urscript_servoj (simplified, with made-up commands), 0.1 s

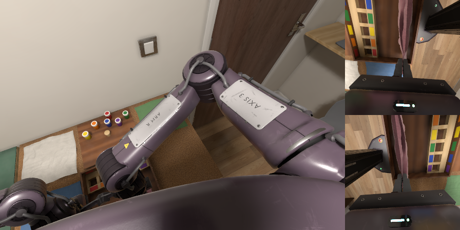R joints 81 -10 -116 106 -69 -15 103, 219 77 163, -1 0 -100, 98 22 -1, 2. L joints 70 78 -122 141 -56 -40 64, 181 249 163, -1 0 -100, -98 -21 1, 3. Torso joints 882. Base. Camera 122 -12 799, 53 -13 -84, -23 -97 0
right: servoj([1.4174, -0.1813, -2.0207, 1.8547, -1.2029, -0.2577, 1.8009])
right: rq_move(250)
left: servoj([1.2269, 1.3593, -2.1244, 2.4629, -0.9770, -0.7041, 1.1125])
left: rq_move(248)
set_torso([0.882])
set_base([0.000, 0.000, 0.0000])

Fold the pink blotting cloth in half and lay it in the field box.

right: servoj([1.3930, -0.1873, -2.0354, 1.8567, -1.2051, -0.2821, 1.8106])
right: rq_move(243)
left: servoj([1.2116, 1.3459, -2.1588, 2.4567, -0.9272, -0.7379, 1.0927])
left: rq_move(251)
set_base([0.000, 0.000, 0.0005])
